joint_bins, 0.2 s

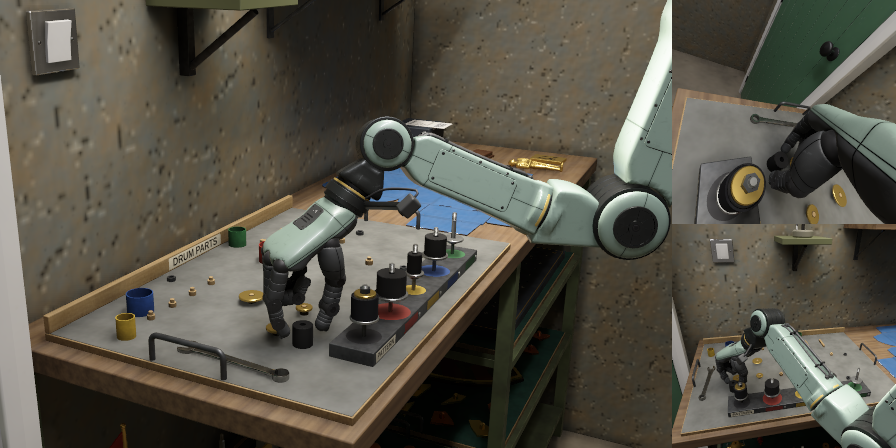R joints -36 9 104 14 -78 -23, 471 366 44, 0 0 -100, 50 87 0, 20, tips 20 29 149, 20 84 150, 8 52 90, -13 48 80. Torso joints 711. Base. Camera -164 1154 514, 57 -76 -31, -80 -60 1

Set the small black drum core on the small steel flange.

128 128 128 128 128 128 35 128 132 128 128 125 128 128 128 128 128 128 128 128 128 128 128
